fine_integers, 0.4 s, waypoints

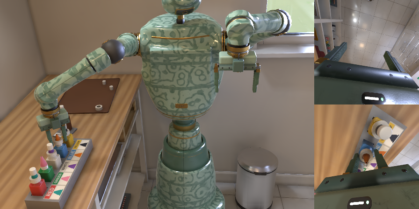R 511 -467 998, 1 0 -100, -61 79 0, 44. L 534 207 1240, 0 0 -100, 0 100 0, 110. Base. Camera 1537 102 1746, -86 -14 -49, -12 99 -6
51077,-46682,99761,-10144,29619,-13,4425,53425,20726,123963,7,-31376,6,11000,0,0,0

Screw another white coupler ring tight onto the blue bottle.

51009,-46696,99791,-21937,22385,-95,4425,53390,20717,123983,9,-31379,8,11000,-5,1,1
